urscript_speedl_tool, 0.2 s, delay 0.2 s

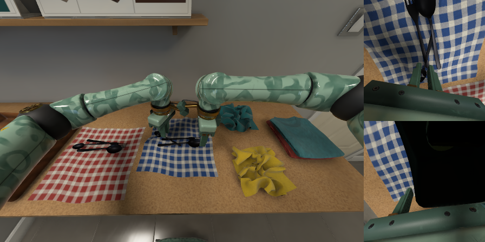R 78 378 285, -2 100 0, 4 0 100, 57. L -72 405 325, 0 100 -5, -46 -5 -89, 16. Base. Head 0 46. Camera 1264, 0 72 70, 100 0 0

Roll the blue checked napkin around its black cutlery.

speedl(in_tool([0.000, 0.000, 0.000, 0.00, 0.00, 0.00]), a=5) # right
rq_move(123) # right
speedl(in_tool([-0.002, 0.000, 0.028, 0.02, -0.01, 0.00]), a=5) # left
rq_move(218) # left
set_base([0.000, 0.000, 0.00])
set_head([0.00, 0.00])
